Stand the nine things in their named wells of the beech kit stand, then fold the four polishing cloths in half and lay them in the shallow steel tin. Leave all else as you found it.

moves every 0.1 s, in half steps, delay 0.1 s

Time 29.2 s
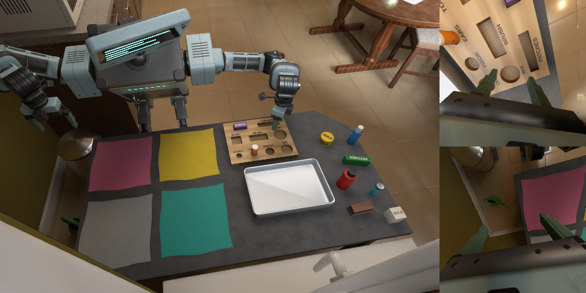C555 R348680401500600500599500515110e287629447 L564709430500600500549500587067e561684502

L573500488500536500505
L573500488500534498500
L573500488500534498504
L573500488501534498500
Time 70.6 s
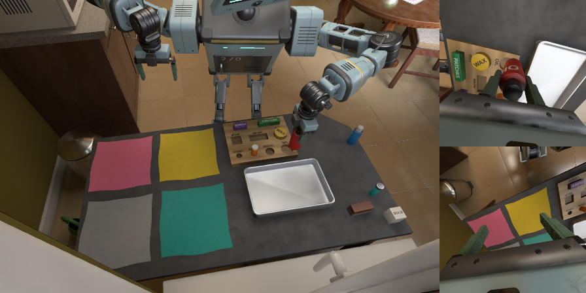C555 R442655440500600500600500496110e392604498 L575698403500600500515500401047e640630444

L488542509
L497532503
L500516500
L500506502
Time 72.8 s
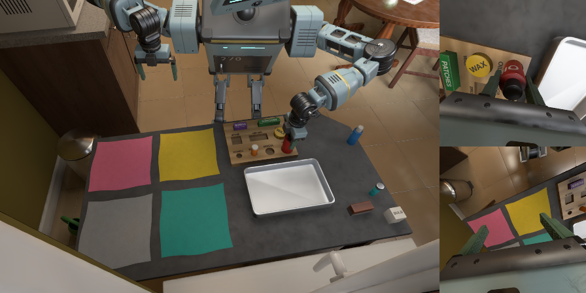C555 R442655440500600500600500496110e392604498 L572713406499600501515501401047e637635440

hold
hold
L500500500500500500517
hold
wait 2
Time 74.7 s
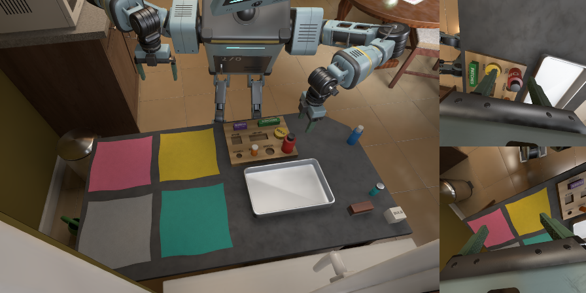C555 R442655440500600500600500496110e392605498 L586692415499600500519500402064e650628454

L569500542501494498500
L569500542502494500500
L569502544500492500500
L569502544
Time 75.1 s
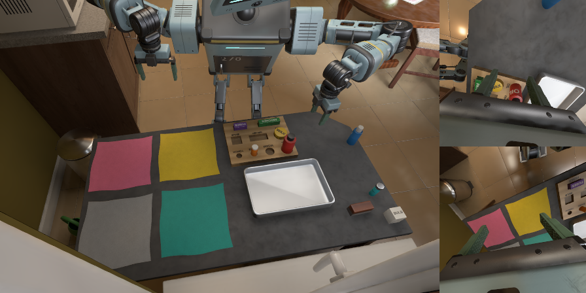C555 R442655440500600500600500496110e392605498 L601693424499600500524500403061e661633469

L569500542500494500500
L569500542500494500500
L569502542500494498500
L566502541501494498500
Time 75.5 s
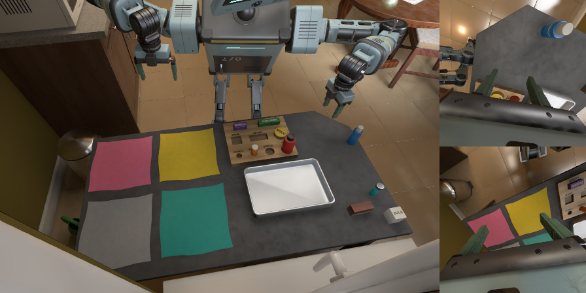C555 R442655440500600500600500496110e392605498 L616693434499600499528500404061e669642487

L561500536501494498500
L549500529500496500500
L536500522500496500500
L519500512
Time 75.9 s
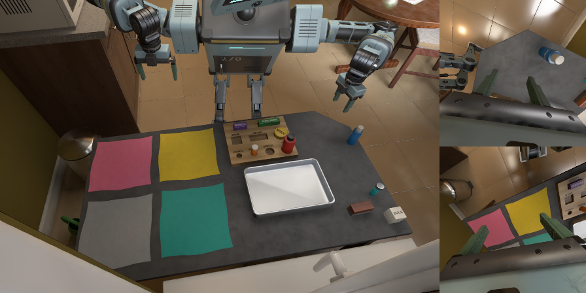C555 R442655440500600500600500496110e392605498 L628693441499600499532500405061e672651502

hold
hold
hold
hold
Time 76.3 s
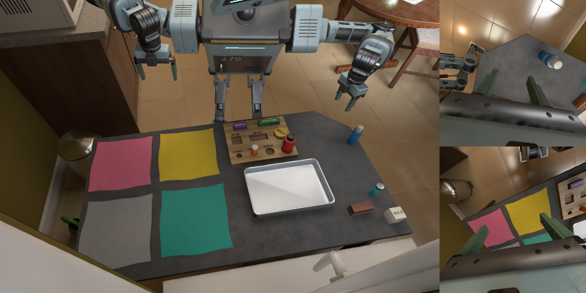C555 R442655440500600500600500496110e392605498 L630693442500600500533500405061e672653505

B503502500
B511509500
B522517500
B531524500
B536528499
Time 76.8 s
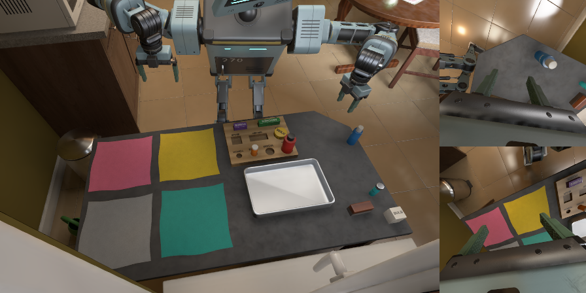C555 R445655436501600500600499496110e396605493 L632693438500600499533499405061e675653500

B536528499
B531524500
B522517500
B510508500
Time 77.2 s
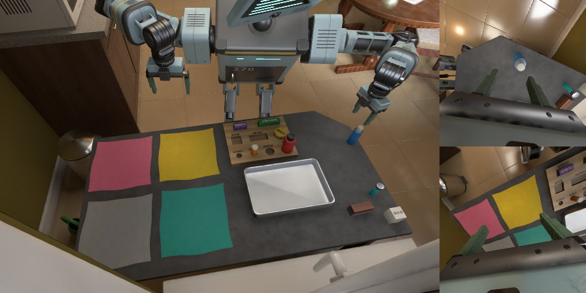C555 R457655420500600500600500496110e407605478 L644693421500600500533500405061e686653485

hold
hold
hold
hold
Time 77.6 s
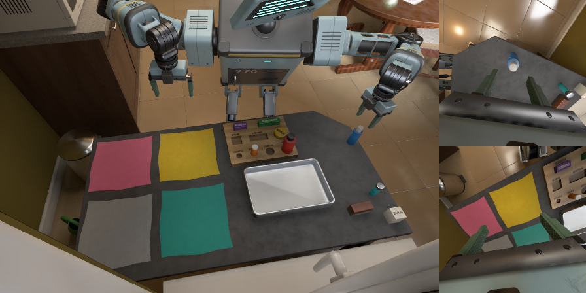C555 R458655418500600500600500496110e409604476 L646693419500600500533500405061e688653482

hold
hold
hold
hold
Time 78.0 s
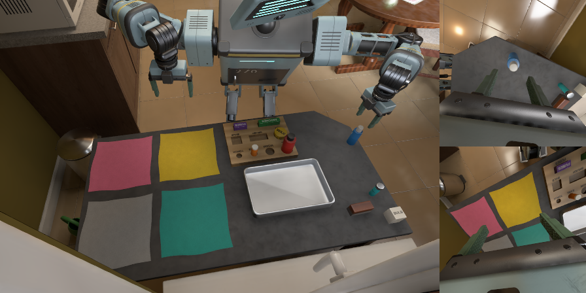C555 R458655418500600500600500496110e409605476 L646693419500600500533500405061e688653482

Le497508497
hold
Le500512500
Le497518495
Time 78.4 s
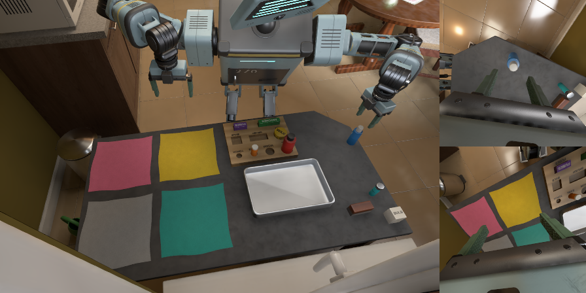C555 R458655418500600500600500496110e409605476 L646693419500600500533500405061e688654482

hold
Le500516498
Le497522495
Le497522495
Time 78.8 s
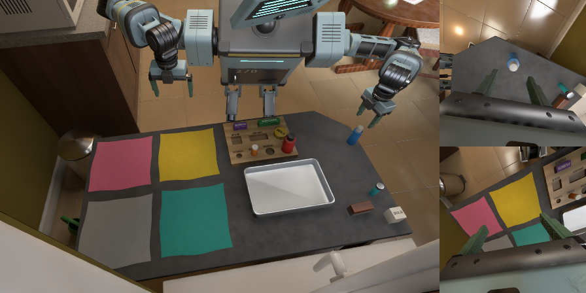C555 R458655418500600500600500496110e409605476 L646693419500600500533500405061e688657481

Le497520495
Le497524495
Le493528489
Le494530491
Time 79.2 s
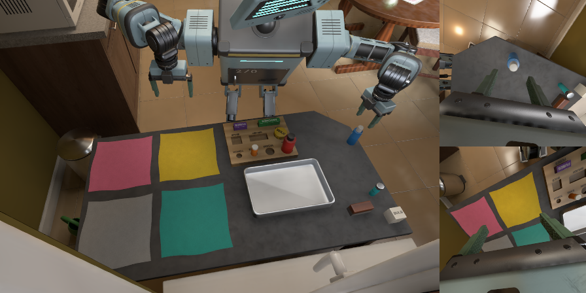C555 R458655418500600500600500496110e409605476 L646693419500600500533500405061e687662480

L500500498
hold
hold
L500502500
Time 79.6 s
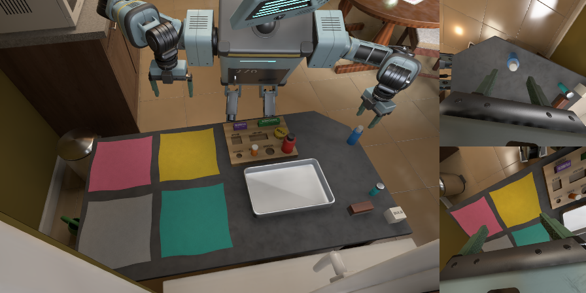C555 R458655418500600500600500496110e409605476 L646693419500600500533500405061e686666479

L502510501
L502520501
L504536501e497508513
L505548503500500498500e499500519
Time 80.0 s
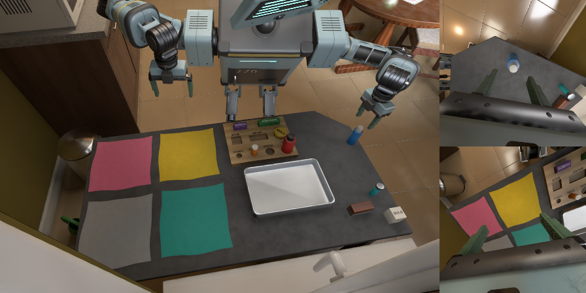C555 R458655418500600500600500496110e409605476 L646695419500600500533500406061e686668480

L505552503e499500519
L502552501e498506515
L500552500e497512513
L500550500e497512511
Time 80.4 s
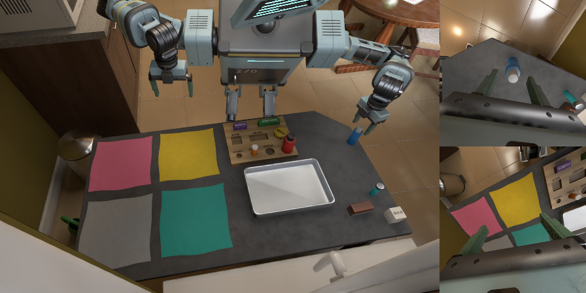C555 R458655418500600500600500496110e409605476 L647706420501600500533500406061e686668484

L500540500e496512507
L500528500
L500514500
hold
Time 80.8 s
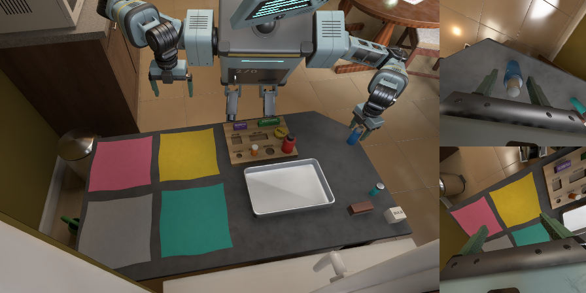C555 R458655418500600500600500496110e409604476 L647715419501600500533500406061e685670486

hold
L500500500500502500497
hold
L500500500500500500497
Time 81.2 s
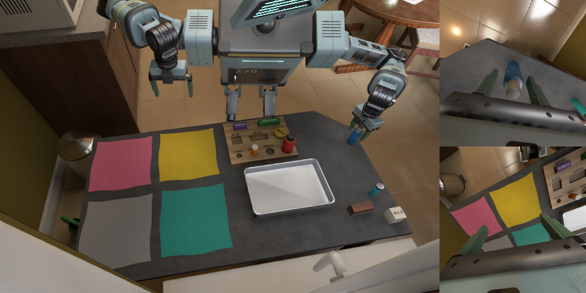C555 R458655418500600500600500496110e409604476 L647716420501600500532500405058e685671486

hold
L500500500500500500497
hold
L500500500500500500497
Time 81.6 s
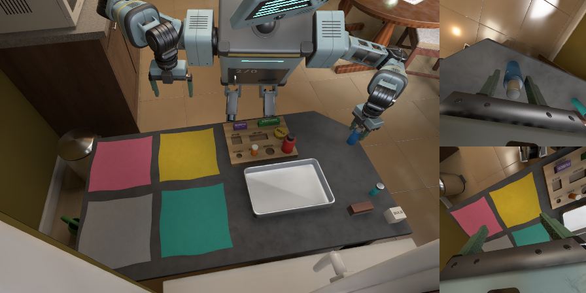C555 R458655418500600500600500496110e409604476 L647716420501600500532500405052e685671486

hold
L500500500500500500497
hold
L500500500500500500497
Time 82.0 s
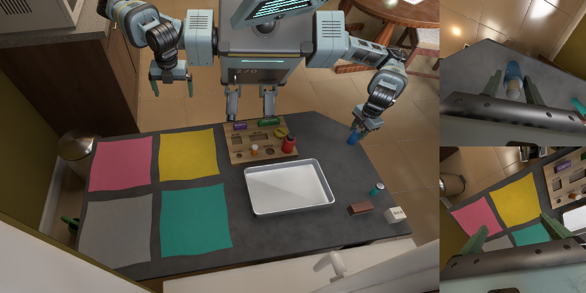C555 R458655418500600500600500496110e409604476 L647716420501600500532500405046e685671486

hold
L500500500500500500497
hold
L500500500500500500497
